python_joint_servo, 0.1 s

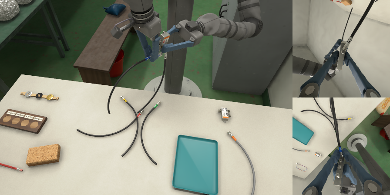R joints 88 5 -59 42 132 -145 -47, 661 -77 266, -13 11 -99, -65 -76 0, 10. L joints 32 21 -43 110 11 -26 52, 633 -42 291, 76 -64 13, 65 73 -22, 16. Camera 1228 13 753, -61 -13 -78, -16 99 -4
right.servo_j([1.534, 0.095, -1.030, 0.738, 2.310, -2.528, -0.813])
right.gripper.move(0.010)
left.servo_j([0.563, 0.373, -0.754, 1.925, 0.186, -0.457, 0.915])
left.gripper.move(0.016)

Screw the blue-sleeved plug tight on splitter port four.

right.servo_j([1.535, 0.094, -1.029, 0.736, 2.310, -2.528, -0.814])
right.gripper.move(0.000)
left.servo_j([0.607, 0.410, -0.827, 1.940, 0.070, -0.466, 0.802])
left.gripper.move(0.000)
